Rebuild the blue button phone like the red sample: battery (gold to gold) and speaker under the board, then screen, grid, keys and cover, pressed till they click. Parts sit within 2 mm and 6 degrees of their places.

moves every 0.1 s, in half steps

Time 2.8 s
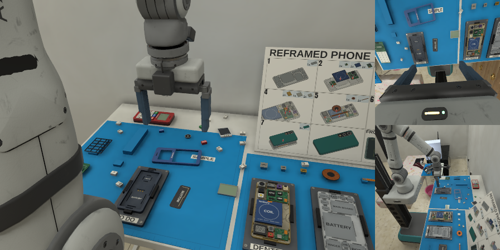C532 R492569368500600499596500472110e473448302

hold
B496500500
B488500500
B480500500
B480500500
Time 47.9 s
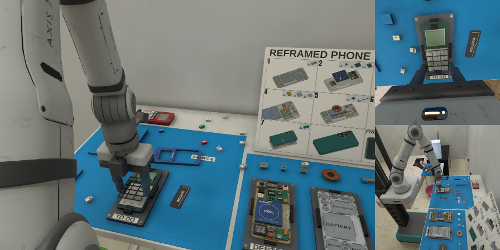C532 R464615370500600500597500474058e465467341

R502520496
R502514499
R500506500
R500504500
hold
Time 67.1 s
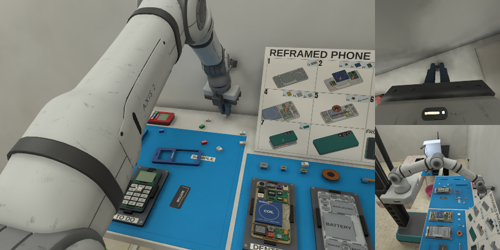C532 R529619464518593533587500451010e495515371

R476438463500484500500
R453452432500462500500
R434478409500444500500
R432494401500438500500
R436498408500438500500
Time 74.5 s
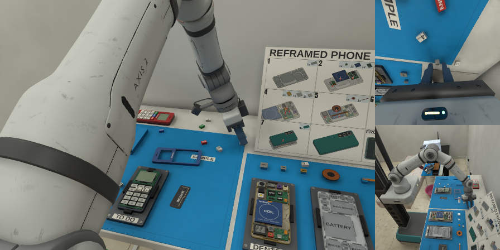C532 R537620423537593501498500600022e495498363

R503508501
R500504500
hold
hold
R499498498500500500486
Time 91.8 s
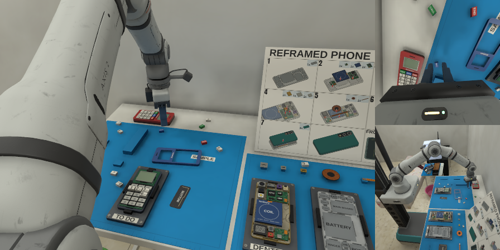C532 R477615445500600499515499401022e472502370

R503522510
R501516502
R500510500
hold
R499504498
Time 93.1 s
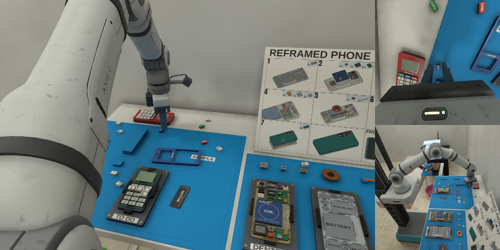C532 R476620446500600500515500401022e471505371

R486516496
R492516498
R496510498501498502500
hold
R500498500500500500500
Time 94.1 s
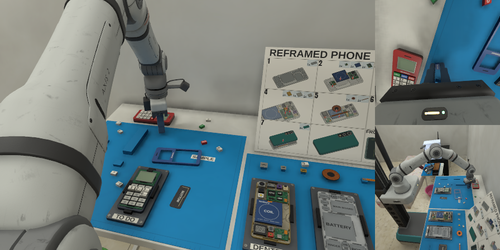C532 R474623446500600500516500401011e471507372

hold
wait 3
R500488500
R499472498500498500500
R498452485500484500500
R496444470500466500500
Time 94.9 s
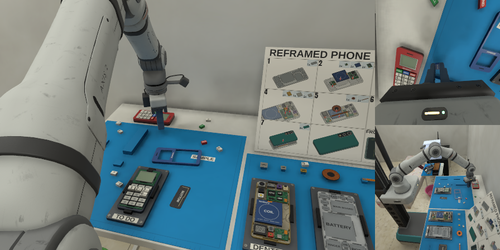C532 R474618444500600500520500402011e470503370

R495454452500442500500
R494476439500422500500
R493492432500412500500
R492498431500410500500
R493500430499410498500
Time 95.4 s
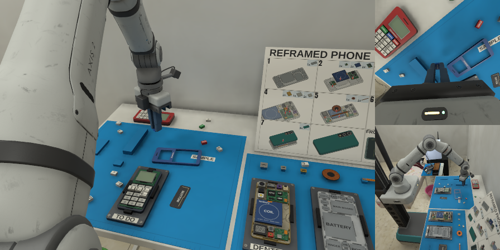C532 R472611430499600500576501435011e469489362

R494500431499410498500
R493500432500410500500
R493500432500410500500
R494500431500410500500
R494500431500410500500
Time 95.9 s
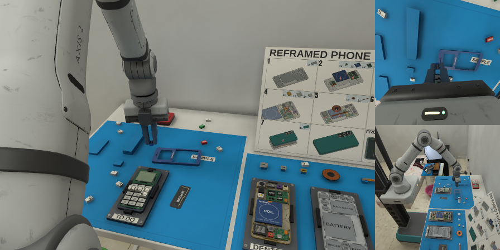C532 R470611412499600500600501509011e469479354

R493498432500410500500
R493498432499410498500
R492500431499410498500
R493500430499410498500
R493500430500416500500
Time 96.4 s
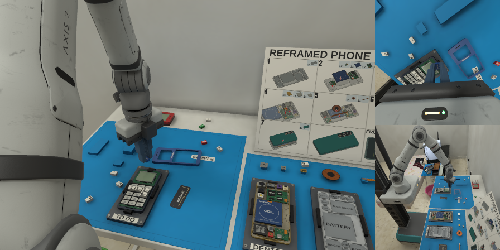C532 R468611394500600500563500578011e467472347

R493502432498424501500
R494506439498446501500
R495510447499468498500
R496512463
R497514479500496500500
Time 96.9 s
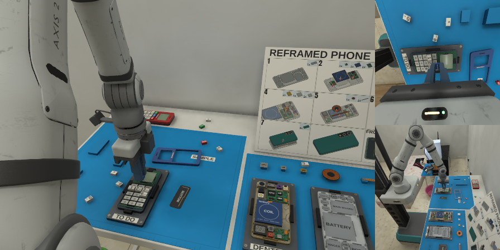C532 R467613380500600499525501597011e466469343

R499514491
R501510497
R500506500
hold
R500502500
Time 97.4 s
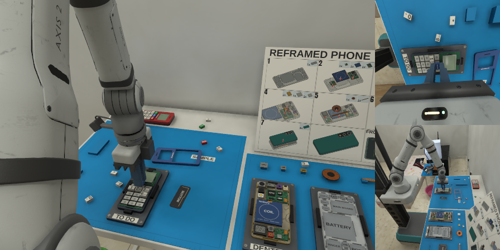C532 R466615378500600499525501597011e466470345

hold
hold
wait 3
R499502498499500498500
R499504498
R500508500
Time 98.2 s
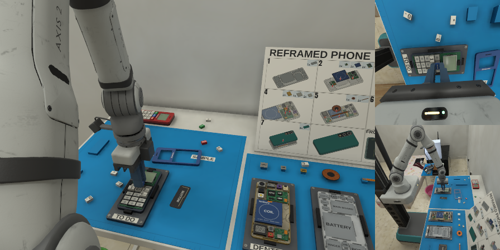C532 R466616378501600499525501597011e466470345

R500506500
R500506500
hold
R500500500500500500505
hold
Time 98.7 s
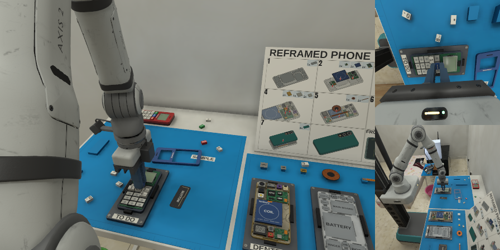C532 R466617378501600499525501597011e466471346

hold
hold
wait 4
R500488500
R504474507500500500512
R519470533500506500500
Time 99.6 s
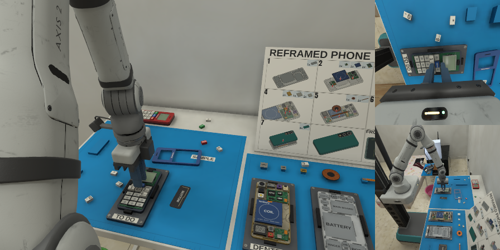C532 R467615379501600499525501597016e466470344

R539476565500518500500
R555486593500536500500
R560494606500552500500
R563500611500562500500
R564500613500564500500
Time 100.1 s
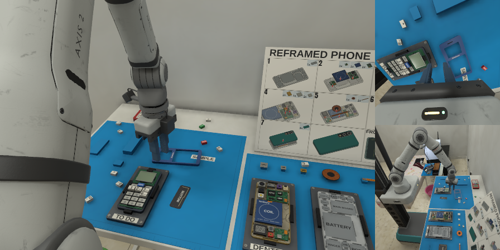C532 R480611401500600498556501583028e474476350

R566500612503566501500
R566498612503566501500
R566500612502566499500
R564500613502564499500
R563500611502564499500
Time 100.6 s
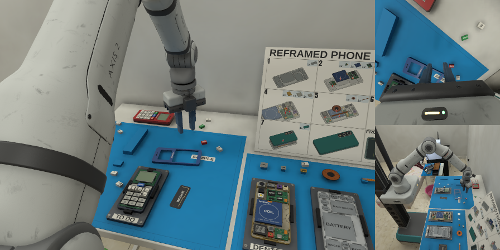C532 R495612428500600499590501543028e483492362

R565498610502564499500
R562500605502558499500
R555506597502548499500
R543516577502532499500
R530526554502516499500
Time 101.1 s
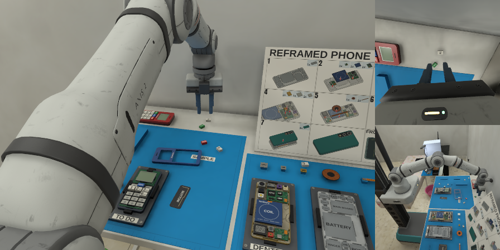C532 R511613456500600499600500492028e490518373

R516530530502506499500
R505526513
R502518503
R500512500
R500506500
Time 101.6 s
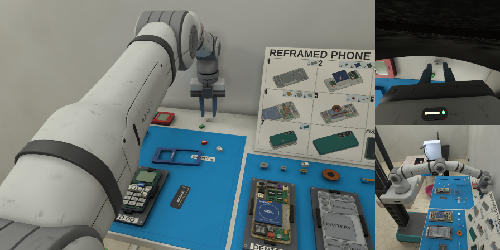C532 R514619460500600500599500489028e491528375

R500504500
R500500500
hold
hold
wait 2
R500506500
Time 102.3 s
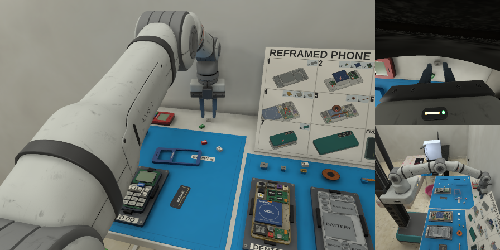C532 R514620460500600500599500490028e491528376

R500512500501502502500
R500516500
R502514499500502500500
R500512500
hold
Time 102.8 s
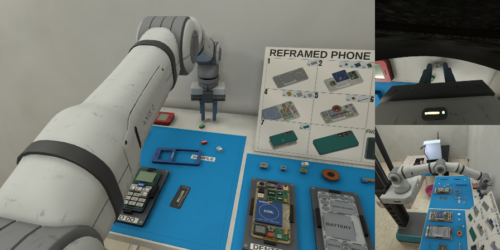C532 R514623460500600500599500488028e492531376

R500502500
hold
R499498498500500500485
hold
hold
R500500500
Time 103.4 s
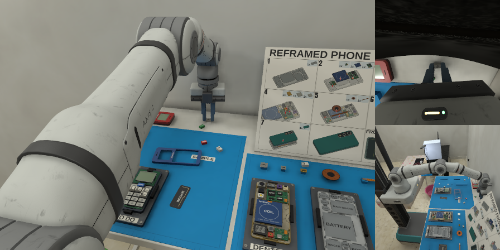C532 R514623460500600500599500488016e492531376

hold
hold
R500500500500500500496
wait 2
R500488500
R501472497500498500500
R493448483500490500500
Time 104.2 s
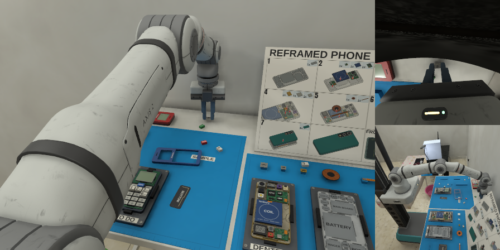C532 R514621460500600500599500489016e491529376

R483438464500476500500
R470450437500450500500
R459476415500426500500
R456494405500412500500
R454498406500408500500
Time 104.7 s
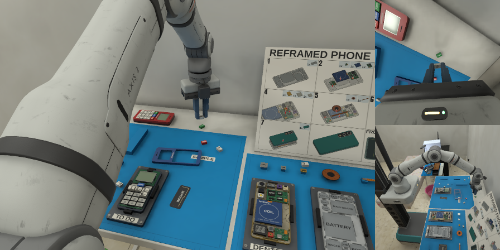C532 R506611443500600501593500537016e487502367

R455500408498408501500
R455500408497408499500
R458500409499406498500
R458500409500406500500
R456500410500406500500
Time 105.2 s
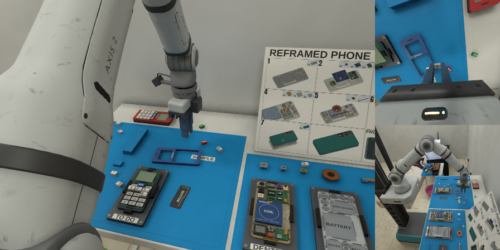C532 R494611420500600500536500593016e482485357

R456500410498408501500
R458500409499408498500
R458500409500406500500
R456500410500406500500
R456500410497408499500
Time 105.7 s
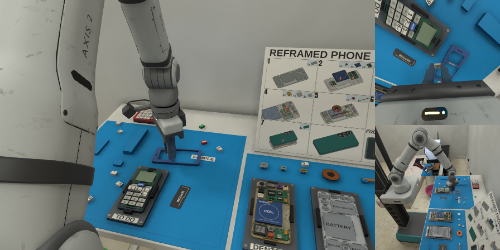C532 R484611399500600500463500593016e476474348

R458500409497406499500
R458500409500408500500
R457500412500418500500
R459500415500434500500
R463504426498456501500
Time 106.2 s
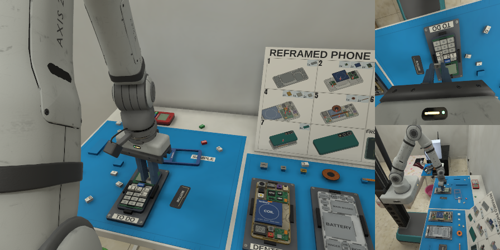C532 R472611374500600500406500535016e470466339

R472508440498476501500
R481512460
R490516478
R495514491
R498512497
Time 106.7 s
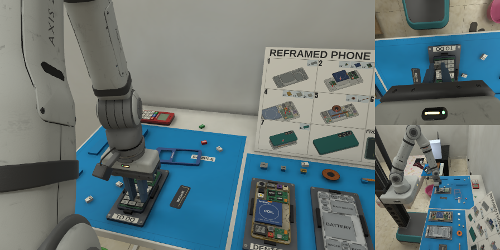C532 R468614364500600499403500525016e467466339

hold
R500504500
hold
hold
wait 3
R500502500
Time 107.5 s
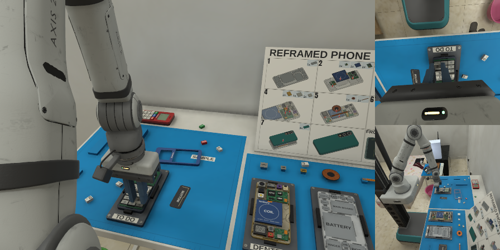C532 R467615364500600499403500525016e467467341

hold
R500506500
R500510500
R500510500
R500508500
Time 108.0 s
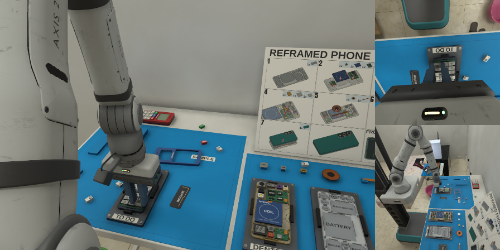C532 R467617364500600499403500525016e467468342

hold
R500502500500500500510
R500500500500500500505
hold
hold
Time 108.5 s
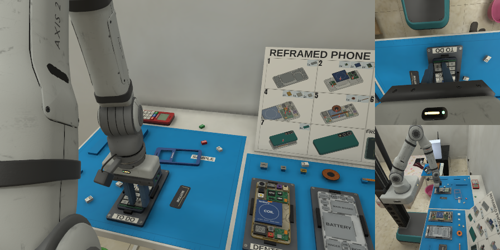C532 R467618364500600499403500525021e467469343

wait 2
R500486500
R498474504500500500507
R487466529
R477470560500502500500
R466480592500504500500
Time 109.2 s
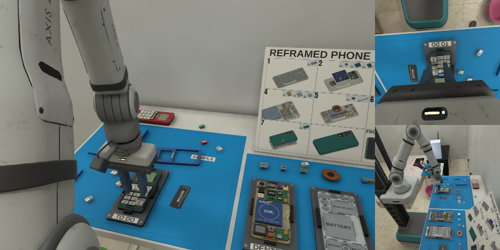C532 R465612370500600499403500526028e466466339

R461492607500508500500
R457498616500508500500
R455500617500508500500
R457500616501510502500
R456498614501510502500
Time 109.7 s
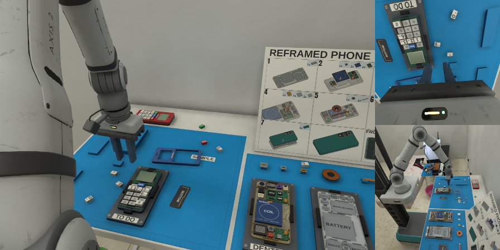C532 R455611399500600499405501532028e459474349

R457498616503510501500
R457498616503508501500
R457500616503508501500
R457500616500508500500
R456500614500508500500
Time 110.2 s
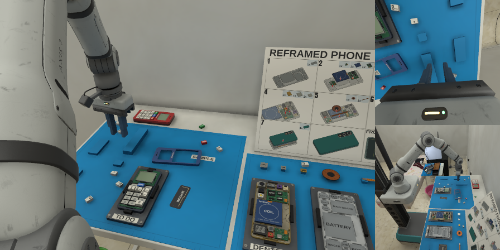C532 R444611429500600499408500540028e454490362

R458500613503508501500
R461502607503508501500
R464506596503506501500
R473516572
R483524550
